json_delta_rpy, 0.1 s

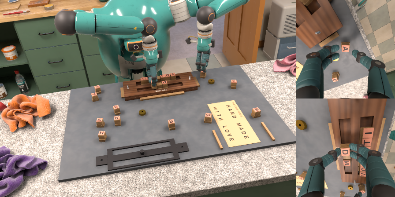R 411 40 928, 12 -1 -99, -99 2 -12, 18, tips 0 -18 145, 12 16 147, -12 17 146. L 352 277 927, 1 0 -100, -82 57 -1, 31, tips 0 25 145, 12 -23 147, -12 -23 146. Base. Camera 1439 -65 1605, -80 6 -60, 14 99 -9

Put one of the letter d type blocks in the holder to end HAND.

{"right": {"position": {"x": -1.9, "y": -0.2, "z": -1.6}, "grip": 0.02}, "left": {"position": {"x": -0.2, "y": -0.9, "z": -2.1}, "grip": 0.25}}
